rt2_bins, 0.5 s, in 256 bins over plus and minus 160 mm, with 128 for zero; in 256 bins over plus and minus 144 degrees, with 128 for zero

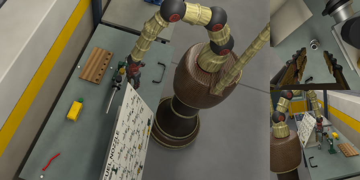R 468 164 137, -7 3 -100, 84 -54 -7, 51. Base. Camera 406 936 1556, 2 -46 -89, -97 -23 9

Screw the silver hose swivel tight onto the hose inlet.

0 127 135 96 127 126 136 157 128 128 128
